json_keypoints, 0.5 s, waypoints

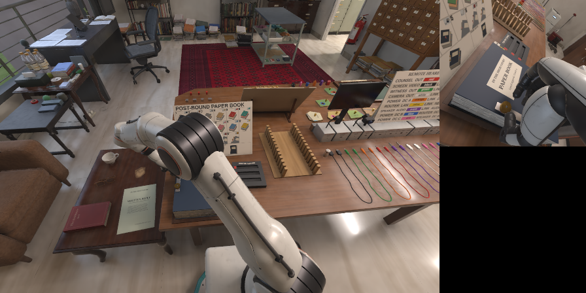R 525 307 101, 0 0 -100, -7 -100 0, 20, tips 24 38 154, 24 95 156, 9 62 105, -14 57 93, -31 56 84. Base. Camera 21 152 802, 68 -5 -73, -8 -100 0
{"arm": {"points": [525.0, 306.5, 221.0, 526.5, 326.8, 101.1, 523.9, 287.2, 100.9], "thumb": [23.6, 37.5, 154.2], "index": [24.2, 95.5, 156.3], "middle": [9.1, 61.8, 104.9], "ring": [-13.9, 56.9, 93.1], "little": [-30.5, 55.5, 84.1]}, "base": [0.0, 0.0, 0.000]}

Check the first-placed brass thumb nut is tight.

{"arm": {"points": [463.8, 306.9, 225.1, 463.4, 326.7, 105.1, 463.1, 287.0, 105.1], "thumb": [23.7, 37.6, 154.2], "middle": [9.1, 61.8, 105.1], "ring": [-13.9, 56.9, 93.8], "little": [-30.4, 55.9, 84.2]}}
